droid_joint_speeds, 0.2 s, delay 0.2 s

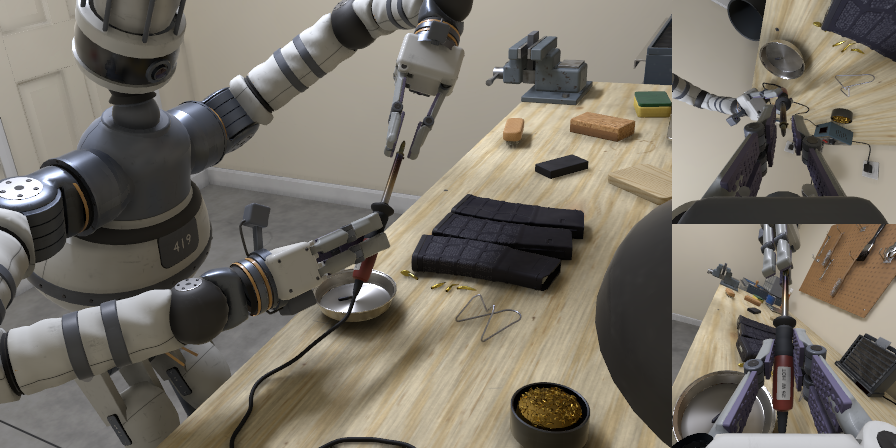R joints 94 63 102 113 -11 -18 69, 471 -70 114, 39 92 1, 82 -35 45, 20. L joints 146 34 68 74 -20 -69 149, 473 51 195, 3 -76 -64, 89 31 -33, 18. Torso joints 403. Camera 853 -731 499, -48 76 -43, 86 50 -9

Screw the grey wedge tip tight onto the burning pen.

[0.00, 0.00, 0.00, 0.00, 0.00, 0.00, 0.00, 1.00, -0.01, 0.01, 0.01, 0.01, -0.02, 0.02, -0.06, 1.00, 0.000]
